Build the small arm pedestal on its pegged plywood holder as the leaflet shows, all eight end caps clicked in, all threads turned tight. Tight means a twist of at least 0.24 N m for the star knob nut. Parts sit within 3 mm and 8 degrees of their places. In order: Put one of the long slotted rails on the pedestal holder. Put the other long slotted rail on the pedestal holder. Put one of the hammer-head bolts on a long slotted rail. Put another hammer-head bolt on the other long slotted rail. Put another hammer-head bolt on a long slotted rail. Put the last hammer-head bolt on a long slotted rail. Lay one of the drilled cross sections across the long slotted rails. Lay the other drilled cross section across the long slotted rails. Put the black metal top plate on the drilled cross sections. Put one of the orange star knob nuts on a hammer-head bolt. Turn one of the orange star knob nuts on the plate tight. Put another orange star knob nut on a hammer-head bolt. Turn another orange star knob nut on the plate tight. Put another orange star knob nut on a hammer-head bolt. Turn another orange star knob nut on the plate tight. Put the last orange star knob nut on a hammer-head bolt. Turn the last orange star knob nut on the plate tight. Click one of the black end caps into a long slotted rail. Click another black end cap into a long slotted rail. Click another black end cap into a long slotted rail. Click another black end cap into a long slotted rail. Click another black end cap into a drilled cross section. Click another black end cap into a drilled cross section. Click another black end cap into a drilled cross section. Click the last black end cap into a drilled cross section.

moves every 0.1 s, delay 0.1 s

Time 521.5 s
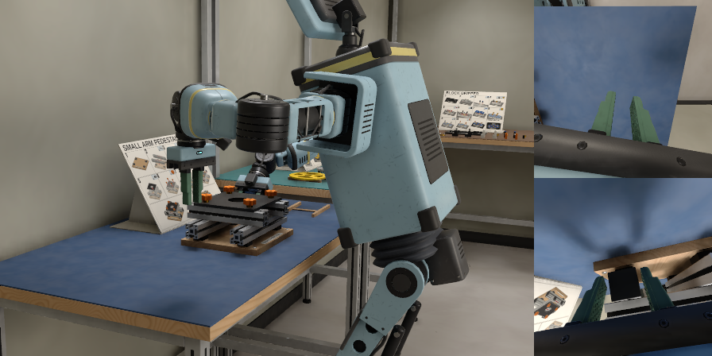C510 R483617773467564431590500457048e572553826 L459579624500600500438500421022e499528558

R505488517513488495500e486479503
R503490526522481493500
R502493536529475493500
R500495547534471495500
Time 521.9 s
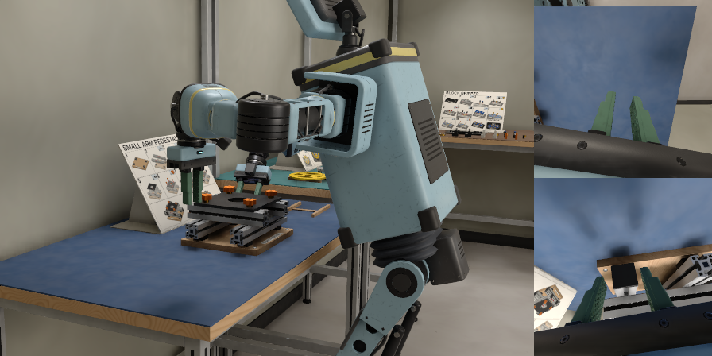C510 R485612782486582444598502479048e563543826 L459578624500600500438500421022e499528558

R497496558536469498500
R493497565536469503500
R490499569535470507500
R487500570533472510500e503487502
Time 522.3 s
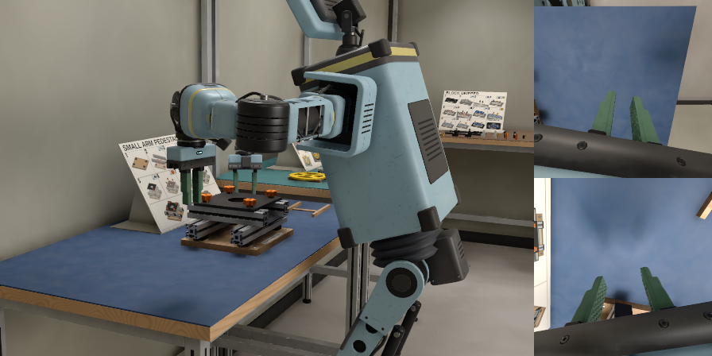C510 R483610808501600491597502526048e557535825 L458579624500600500438500421022e499528558

R484500569530473513500e510491505
R480500567528473516500
R476502565526473519500
R469502561524473522500
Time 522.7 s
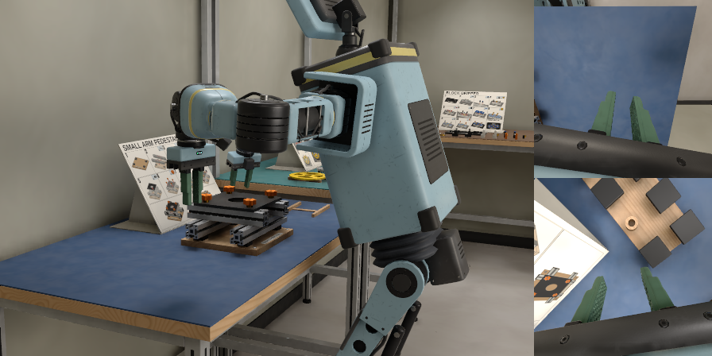C510 R475610837475592530578501563048e562534827 L459579624500600500438500421022e499528558

R465505555521474522500
R466506540515480517500e495515496
R470506526509487512500e485512493
R481504512504494507500
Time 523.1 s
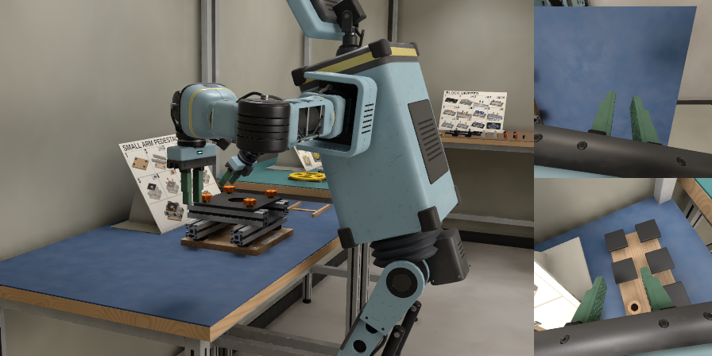C510 R461612858441571538553500585048e561539826 L459578624500600500438500421022e499527558

R494504503
hold
hold
hold
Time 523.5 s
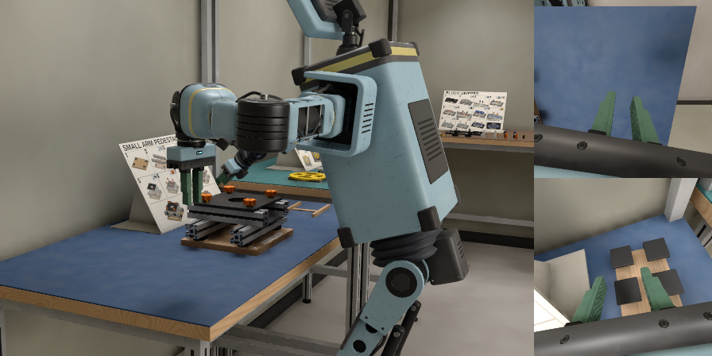C510 R458613860437568537551500586048e560541825 L459578624500600500438500421022e499527558

hold
hold
R500501500
hold
hold
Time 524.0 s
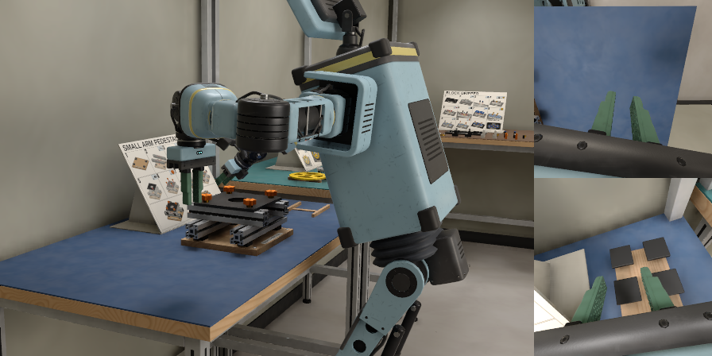C510 R458613860437568537551500586048e560541825 L459579624500600500438500421022e499527558

R499500500
hold
R500506499
R501516499500499501500
R500521499
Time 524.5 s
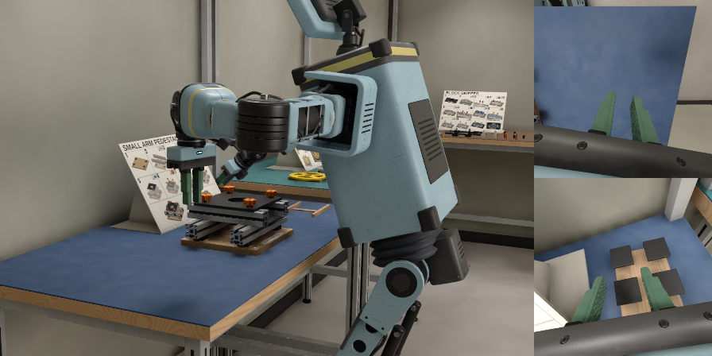C510 R457615860437568537551500586048e559543825 L459578624500600500438500421022e499527558

R500519500
R500512499
R500505500
hold
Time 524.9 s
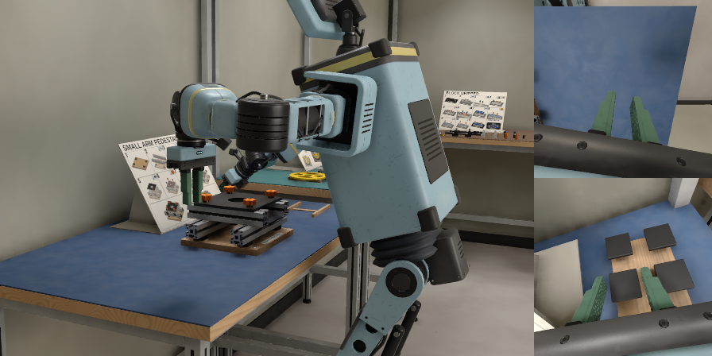C510 R457622859436568537550501587048e558547823 L459579624500600500438500421022e499527558

hold
R500501500500500500460
R500501500500500500460
R500500500500500500460
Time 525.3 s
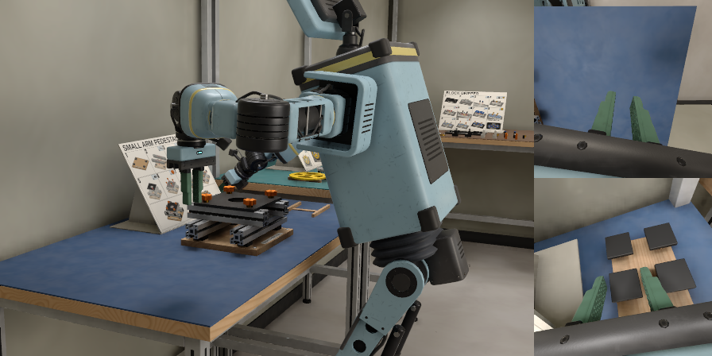C510 R457623859436568537550501587039e558547823 L459579624500600500438500421022e499527558

R500500500500500500490
R500500500500500500490
R500500500500500500490
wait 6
R501499500
hold
hold
hold
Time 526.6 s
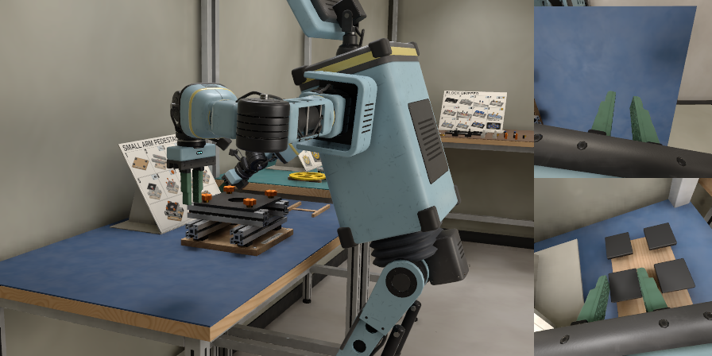C510 R458622859436568537550501587039e558547823 L459579624500600500438500421022e499527558

R500496500
R500491500
R500486500
R501484500499501499500
R503482497497505496500e499483504
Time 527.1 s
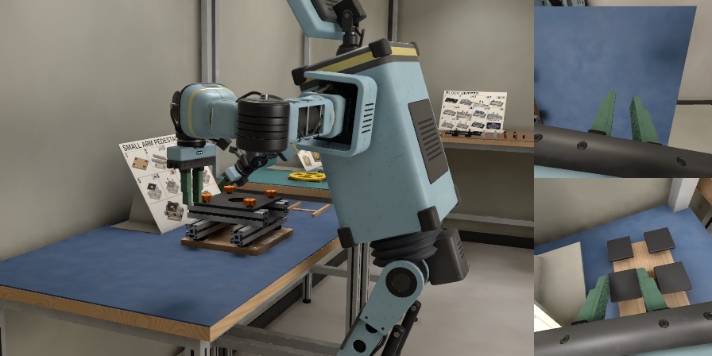C510 R458617859437568537551501586039e560544825 L459579624500600500438500421022e499527558

R508483492494511491500
R514483483489517485500
R521484473484521482500
R528486461480524481500
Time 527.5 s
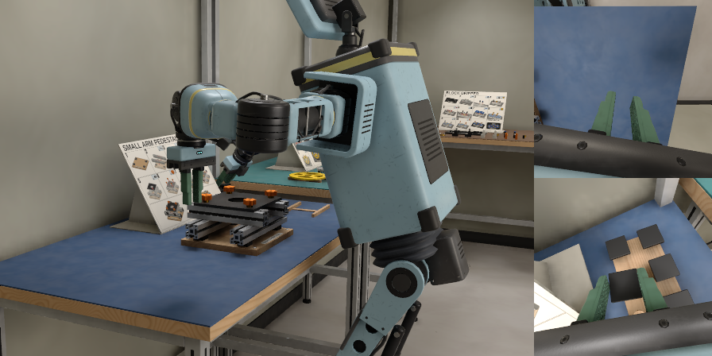C510 R462610854456581538566501575039e558535825 L459578624500600500438500421022e499528558

R534487452477527481500
R536489446476526483500e498487500
R536493444477524486500e504491502
R535497444478522489500e511497504
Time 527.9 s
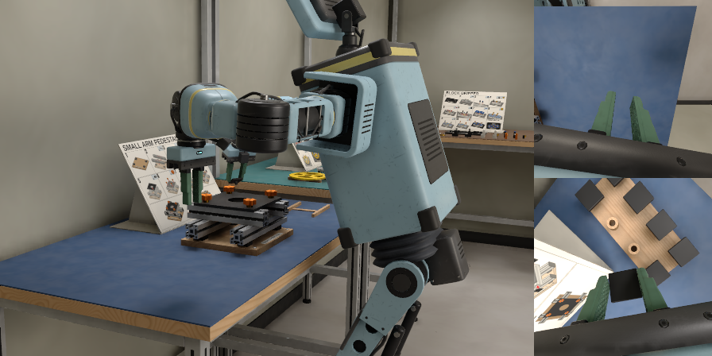C510 R477605834490598518590501544039e558530826 L459579624500600500438500421022e499528558

R534498443478521492500e517502506
R534501443478520494500e522505507
R532504443478520496500e525507507
R530505444478520498500
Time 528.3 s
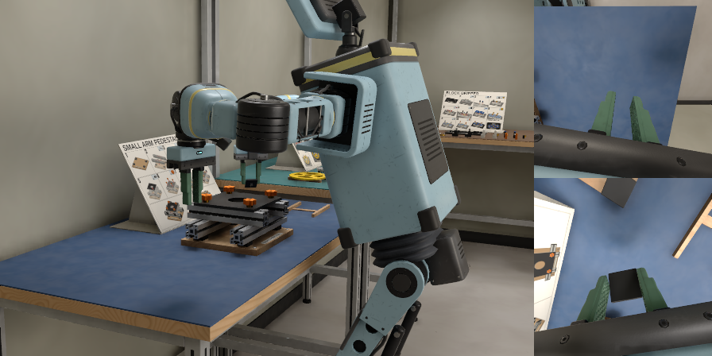C510 R493604806501599483600501510039e567531828 L459578624500600500438500421022e499527558

R530506444478519500500
R529507445478520501500
R529509445478520503500
R528511446478520505500
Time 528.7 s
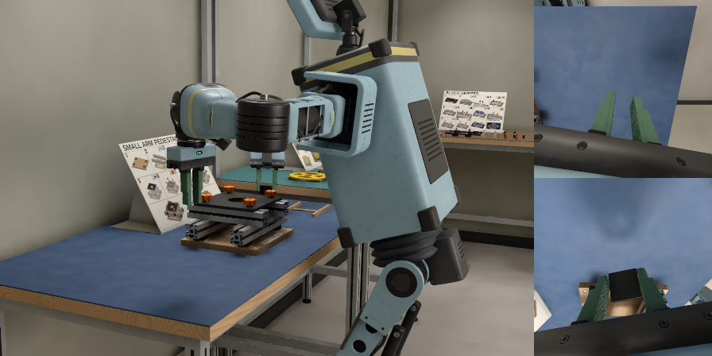C510 R504607785493590457599500484039e582536831 L459579624500600500438500421022e499527558

R526511448479519506500
R522510457484515505500
R517509468490510504500
R510505482495505502500
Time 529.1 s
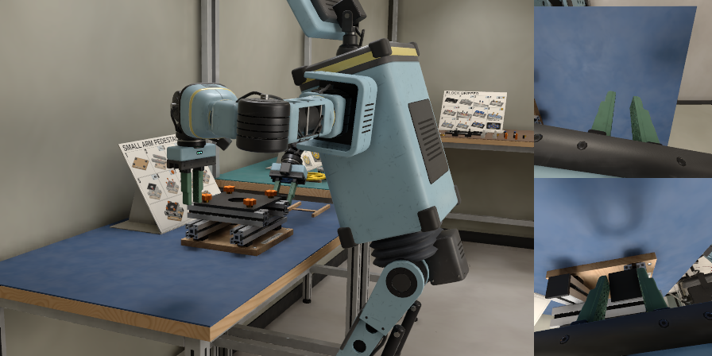C510 R516611763472574439591500459039e594540830 L459578624500600500438500421022e499527558

R503502494
hold
hold
hold
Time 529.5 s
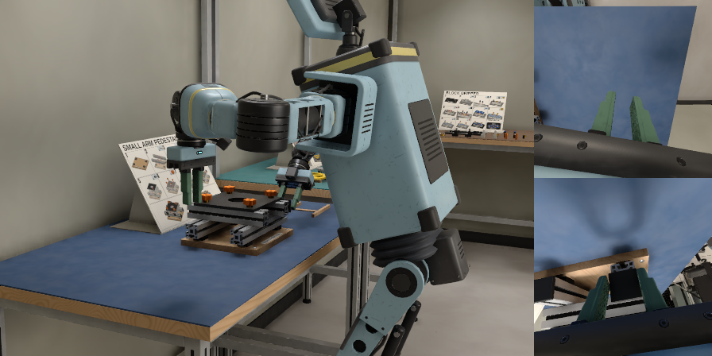C510 R516612761471573438591500458039e594541830 L459579624500600500438500421022e499527558

hold
R500506499e496499501
R499512498
R498513499
R499512499
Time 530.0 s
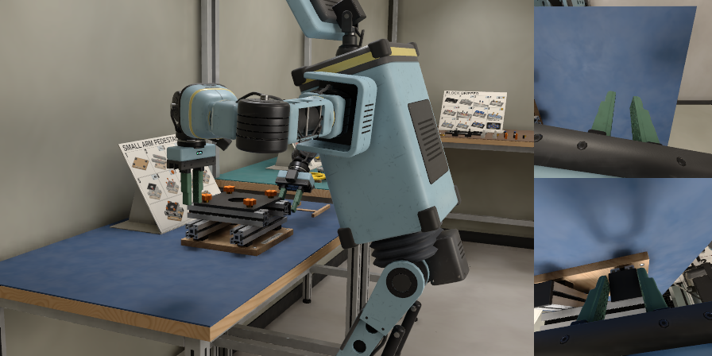C510 R516615761471573438591500458039e592542830 L459579624500600500438500421022e499528558

R498508497500501500500
R497503496
R498500495
R498500494
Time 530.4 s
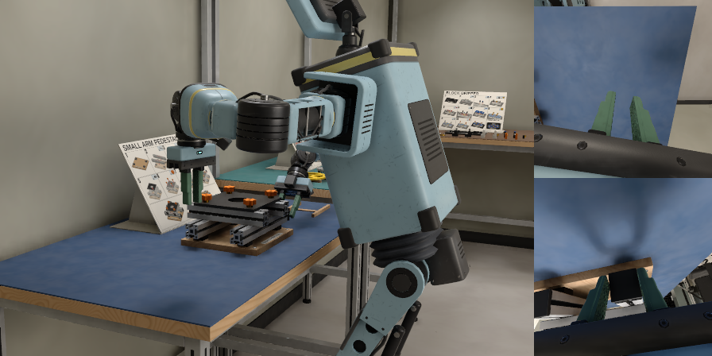C510 R515618759471573438590500457039e590543830 L459578624500600500438500421022e499528558

R498500496
hold
hold
hold
R499500497
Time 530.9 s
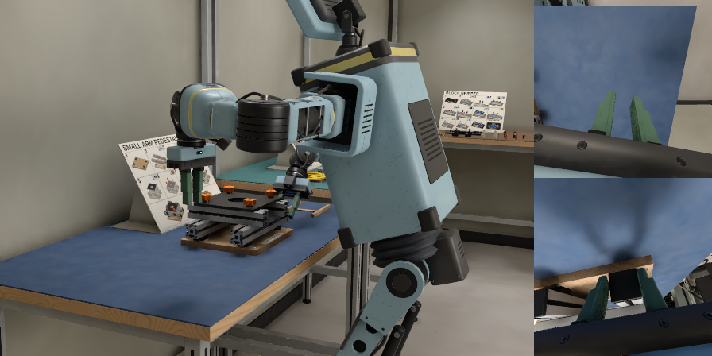C510 R515618758471573438590500457039e589543830 L459579624500600500438500421022e499528558

R497500495
R497501495
R498502495
R496503492
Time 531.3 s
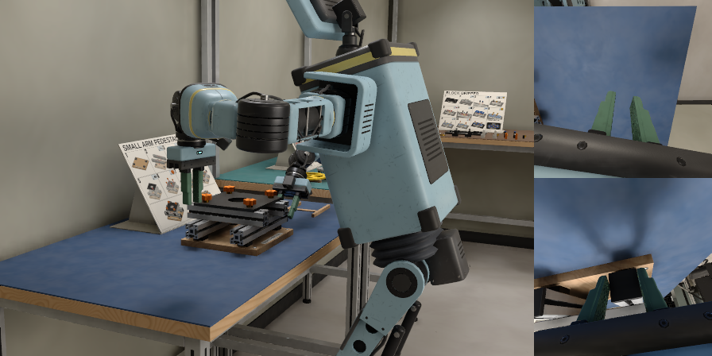C510 R514618757471573438590500457039e588544830 L459578624500600500438500421022e499528558

R495504488
R495505488
R495504489
R497503493
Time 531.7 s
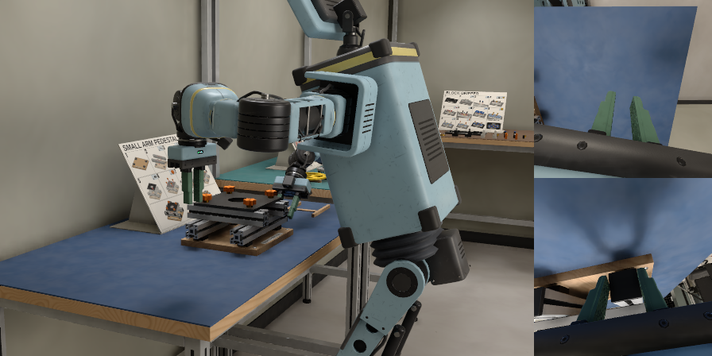C510 R514618757471573439591500458039e587544830 L459578624500600499438499421022e499528559

R499501498
R501499502
R503498505
R503498506
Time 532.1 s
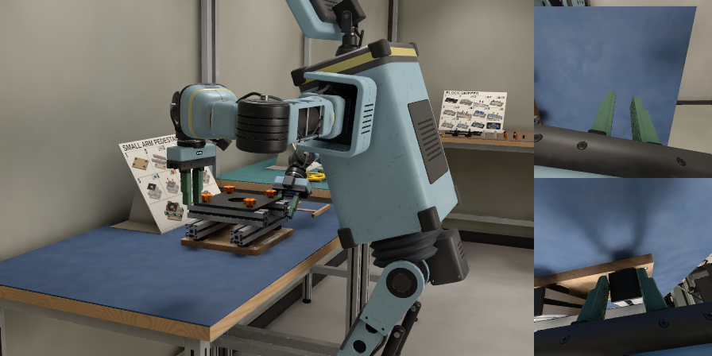C510 R514618757471573438591500458039e588544830 L458579623500600500439500421022e499528558

hold
hold
R501499502500500500500
R500500500500500500510
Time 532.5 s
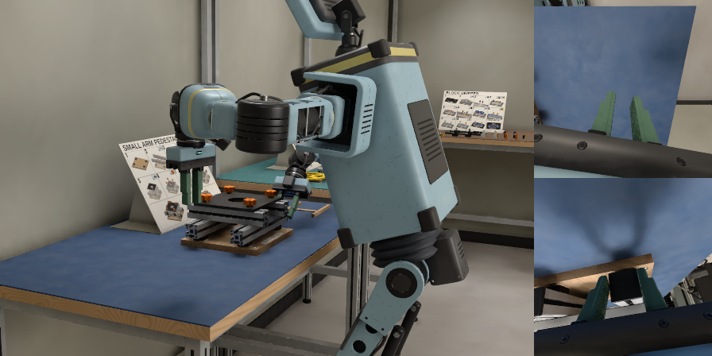C510 R514618757471573438591500458039e588544830 L458579623500600500438500421022e499528558

R500500499500500500509
hold
hold
R500499501
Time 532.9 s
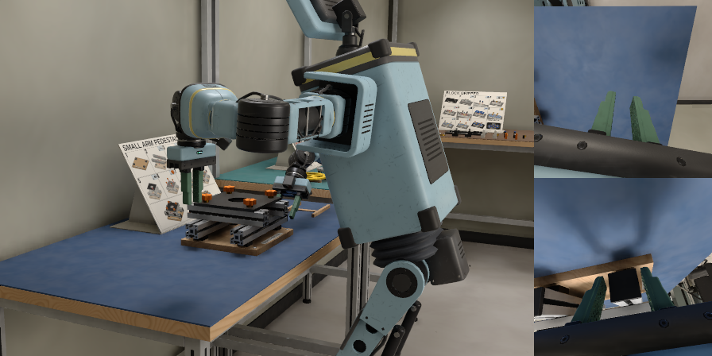C510 R514618757471573438591500458048e588544830 L459579624500600500438500421022e499528558

R502494504
R504487509
R509480518503501499500
R514477530507502497500
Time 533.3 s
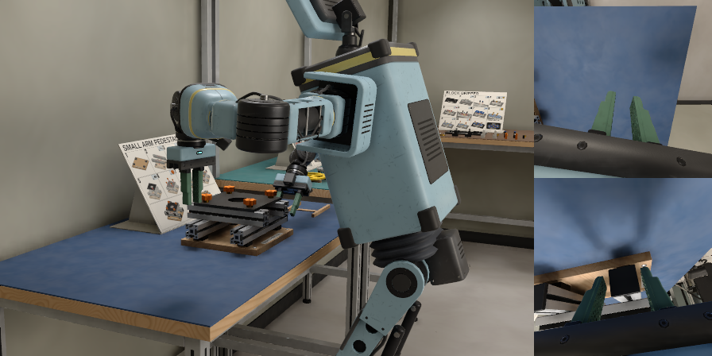C510 R516614760471574439591500458048e593540830 L459579624500600500438500421022e499528558

R521480541513504493500
R527484550517506490500
R530488555519507490500
R532490555518506490500
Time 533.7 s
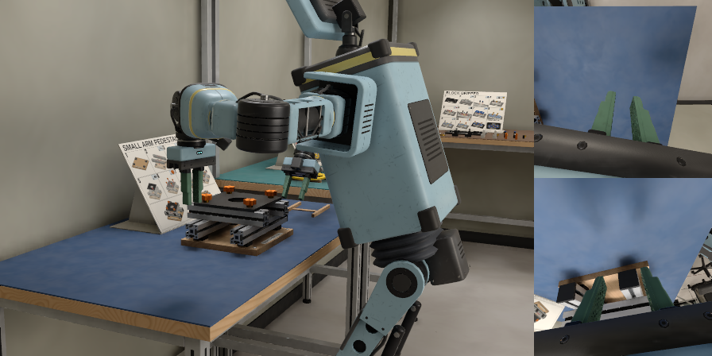C510 R525606779476587458587500451048e609532829 L459579624500600500438500421022e499528558

R533492554516505489500
R533493554515505489500
R534495555515505490500
R535496554515505490500
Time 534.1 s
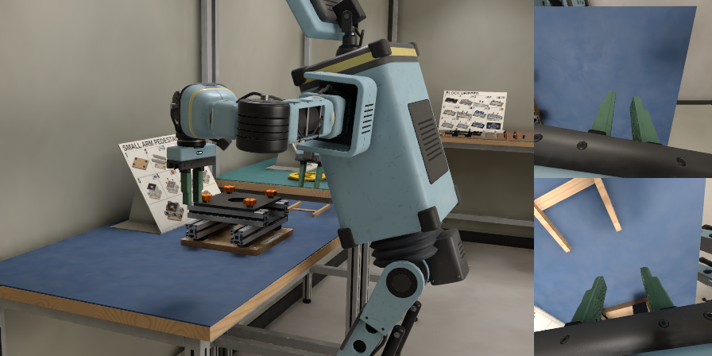C510 R540602803488598482583500444048e622528824 L459579624500600500438500421022e499528558

R536498554515506489500e519498491
R535500553514506489500e515501493
R529503545511504491500
R521505534508502493500
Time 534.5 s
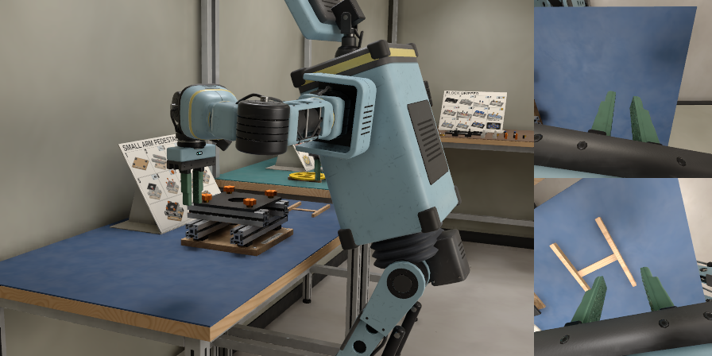C510 R555601826502600503578500438048e629527821 L459578624500600500438500421022e499528558

R513506518505501496500
hold
hold
hold
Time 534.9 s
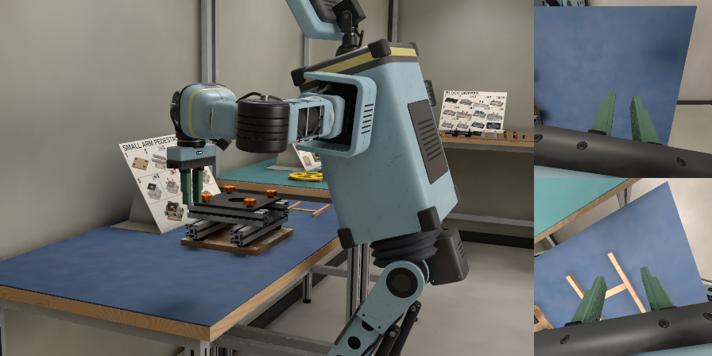C510 R559603832506599508577501437048e630527820 L459579624500600500438500421022e499528558

hold
B501503504
B502508511
B502514520
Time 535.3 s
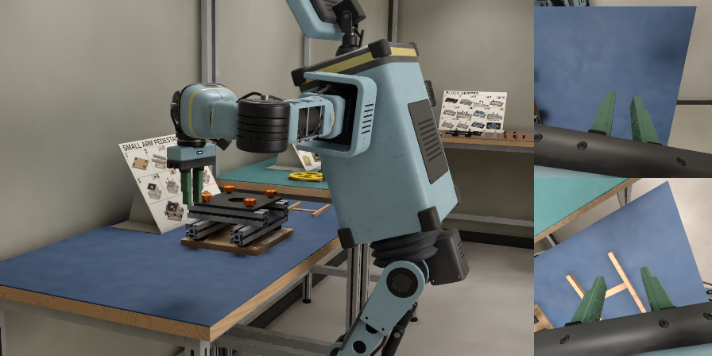C510 R558603832506599508578500437048e627527820 L459578622500600499439499421022e500528556

B503520527
B504525533
B505529538
B505532542
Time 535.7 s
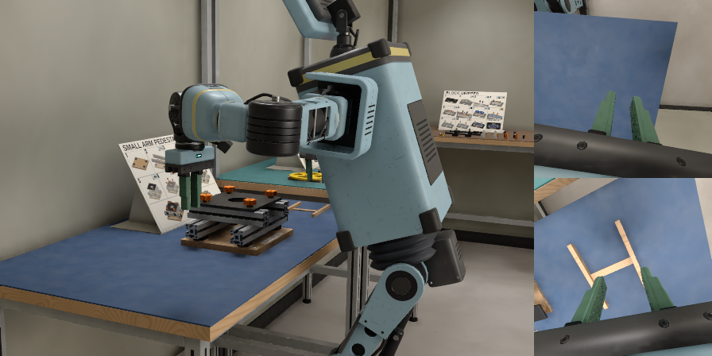C510 R536603820505599509584500446048e608527816 L460578601500600500448500415022e507528541

B505534545
B505534547
B506535547
B506534546
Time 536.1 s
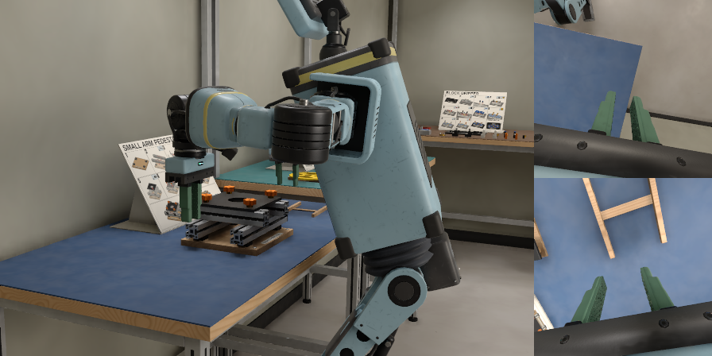C510 R513603803504599510590500457048e581527807 L464579576500600500459500409022e520528520

B505532543
B504528539
R501500501 B504524534
B503520527
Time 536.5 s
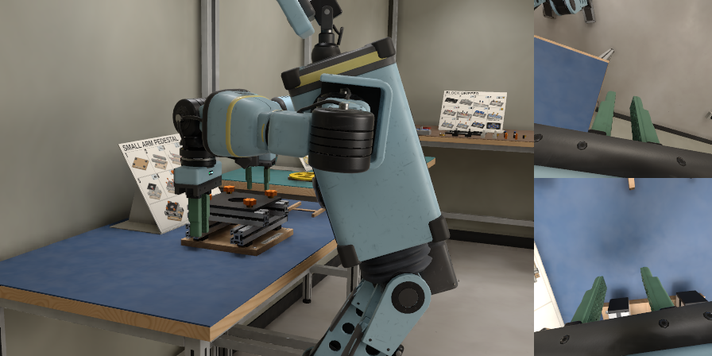C510 R489603780503599510595500470048e559527796 L472579550500600500472500404022e534528504

B503515520
B502510513
hold
hold
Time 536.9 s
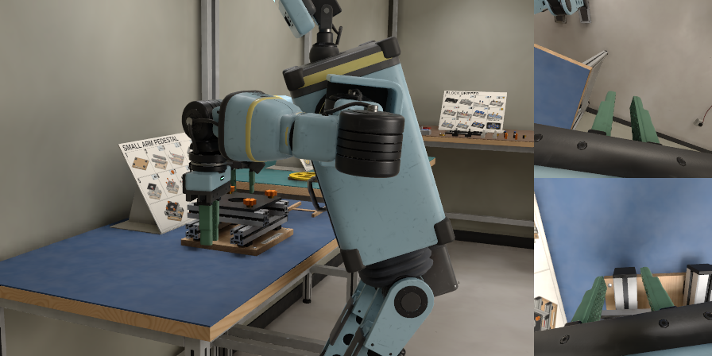C510 R482603773502599510597500474048e551527791 L476579541500600500476500403022e539528499

hold
hold
hold
hold
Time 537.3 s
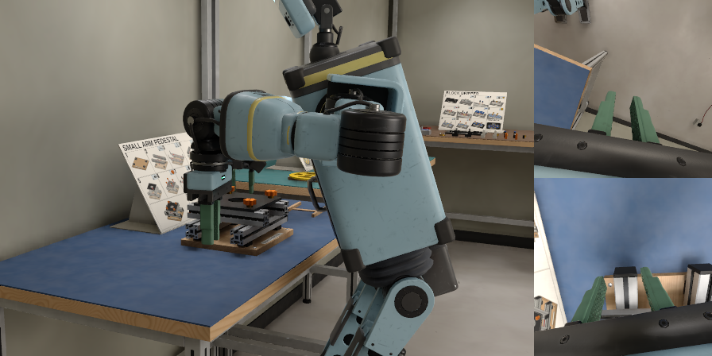C510 R482603774502599510597500474048e552527792 L476578542500600500476500403022e539528499

hold
hold
R503500517506502498500
R505500536513504496500
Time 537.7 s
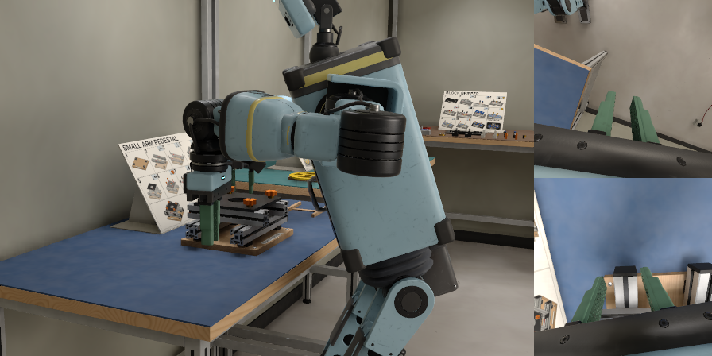C510 R482603774503599511596500474048e552527791 L476578542500600500476500403022e539528499

R507499551518506494500
R509498560521507493500
R511499564521507493500
R511500564519506493500
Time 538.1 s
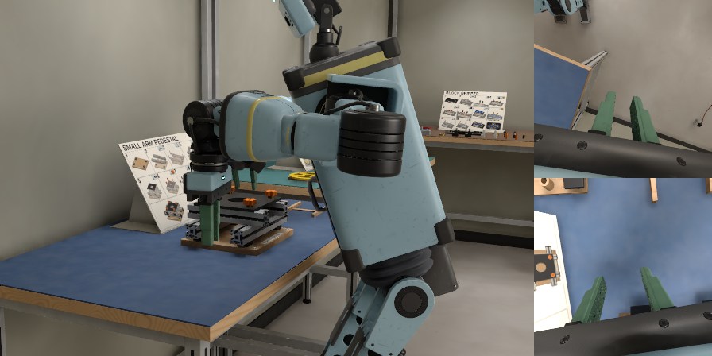C510 R486602798514592537594500465048e550527792 L476579542500600500476500403022e539528499

R510502563517506493500
R509504561516506493500
R509507561515505493500
R509509561515504493500
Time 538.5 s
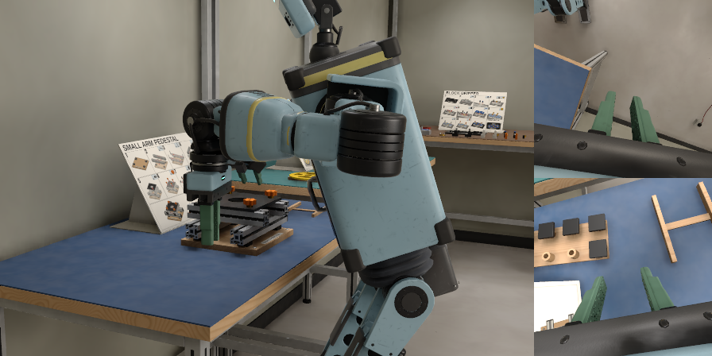C510 R490604825527578557590500457048e544528792 L476579542500600500476500403022e539528499

R509512560514505493500
R509514557513505493500
R507515547511503495500
R505513534508501497500
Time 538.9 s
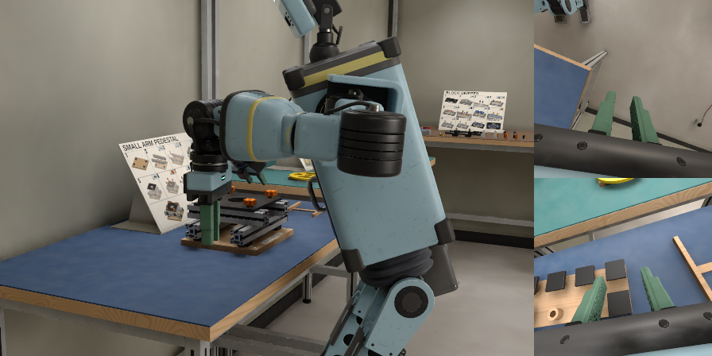C510 R495609851540562568587499450048e533535791 L476579542500600500476500403022e539528499

R502508518504500498500e486506497
R500503506
hold
hold
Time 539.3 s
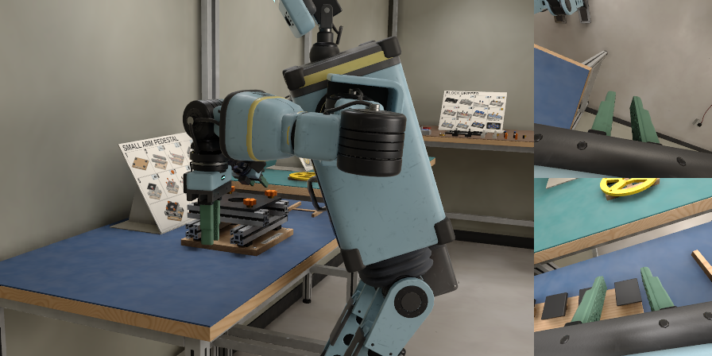C510 R495612858542557571586500449048e529536790 L476578542500600500476500403022e539528499

hold
hold
R500511501
R501522503
R500523503
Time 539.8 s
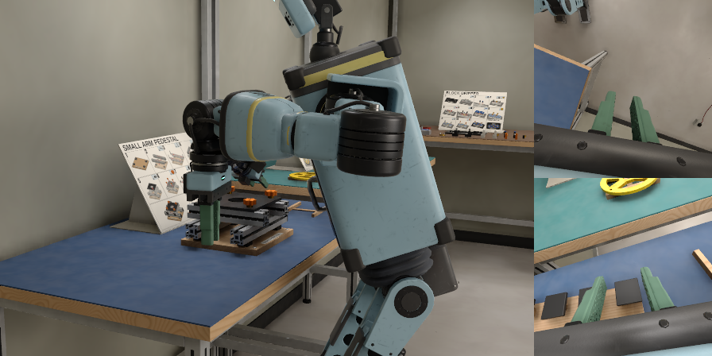C510 R496616858541557571586500450048e526539789 L476579542500600500476500403022e539528499

R500517502
R500509500500500501500
hold
hold
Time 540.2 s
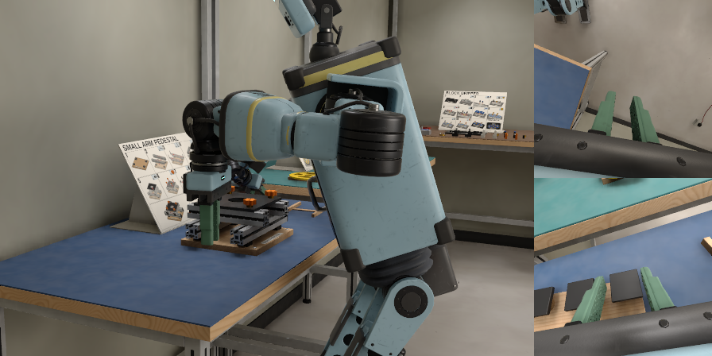C510 R496622859541558571586500450048e524541789 L476578542500600500476500403022e539528499

R500500500500500500460
R500500500500500500460
R500500500500500500460
R500500500500500500490
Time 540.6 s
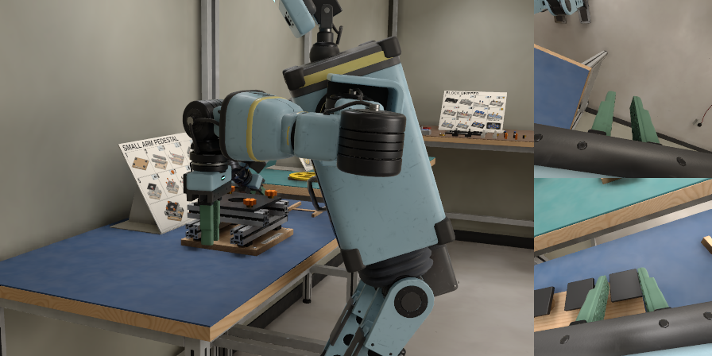C510 R496622859541558571586500450039e524541789 L476579542500600500476500403022e539528499

R500500500500500500490
R500500500500500500490
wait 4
R500496500
R500491500
R500487500
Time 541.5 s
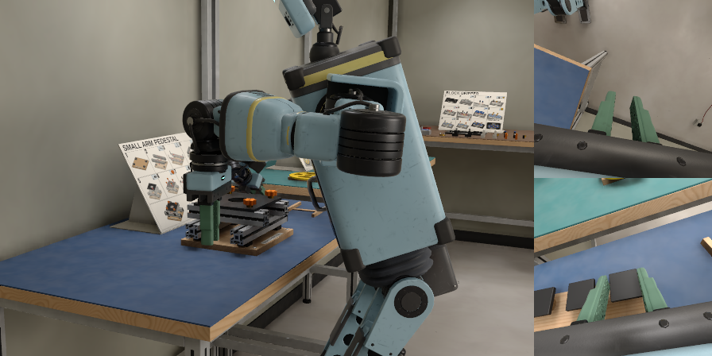C510 R496620859541558571586501449039e525540789 L476579542500600500476500403022e539528499

R499484498
R496481489499499500500
R491481479498496500500
R484485469494486502500
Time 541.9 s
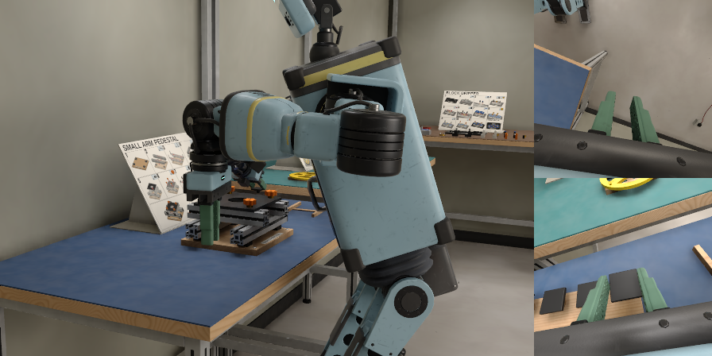C510 R493612854539559571588500452039e531535791 L476578542500600500476500403022e539528499

R477490460489475504500
R472492453484468504500
R469494448482464503500e537486501
R467496445481463501500e528492499
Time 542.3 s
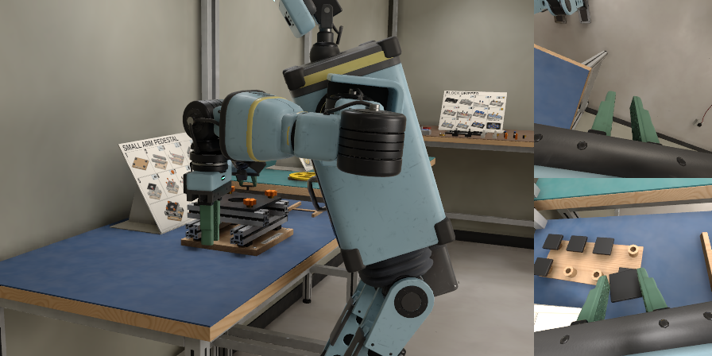C510 R482608834504575566600499495039e547528792 L476579542500600500476500403022e539528499

R466497443482464498500e517496499
R466497442483466496500
R467497441484467494500
R469497441486469493500
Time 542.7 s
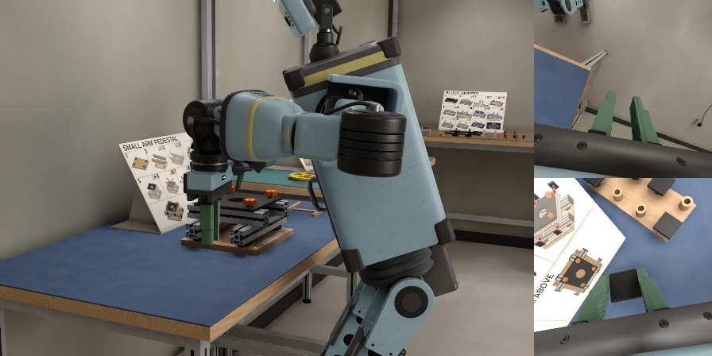C510 R466606805479591537586499551039e550527792 L476579542500600500476500403022e539528499

R469498441487470492500
R470498442489471491500
R472497443490472490500
R473497443492473489500
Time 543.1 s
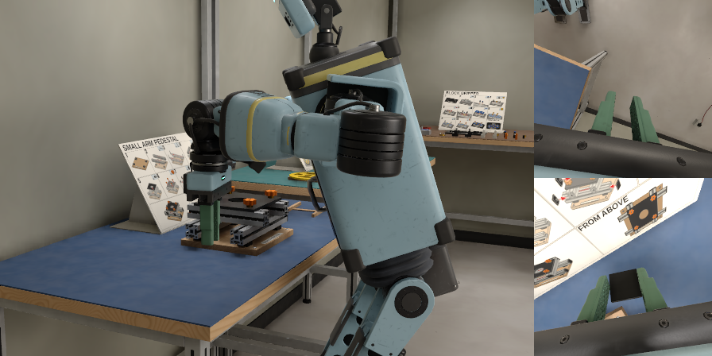C510 R455605783480597515560499580039e538530792 L476579542500600500476500403022e539528499

R473498442493473489500
R474498444494474488500e449507489
R475497444495473487500e445506484
R476497444497473487500e442505478
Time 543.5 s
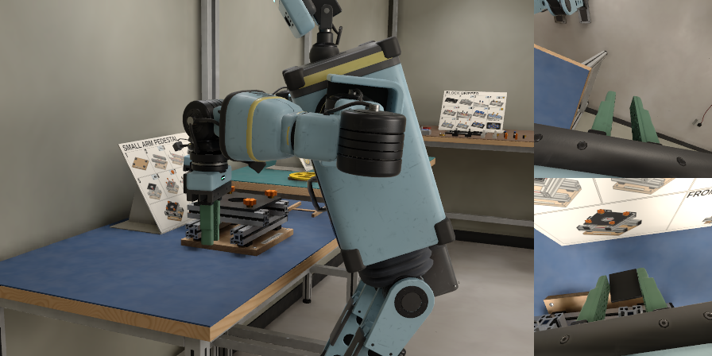C510 R443603758495600501523500597039e515533787 L476578542500600500476500403022e539528499

R478499444499473487500
R479499444500471486500
R481500445502471486500
R484501445504469486500
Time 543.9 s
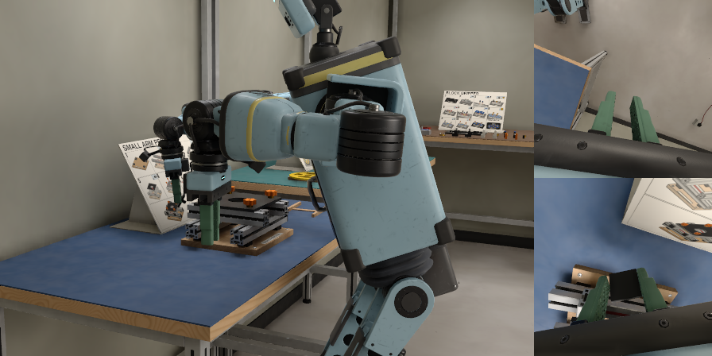C510 R434603733516599504479500598039e490536772 L476579542500600500476500403022e539528499

R487502445506467485500
R493504447509465485500
R500505447511463485500e460500435
R513509451512464487500e469491441
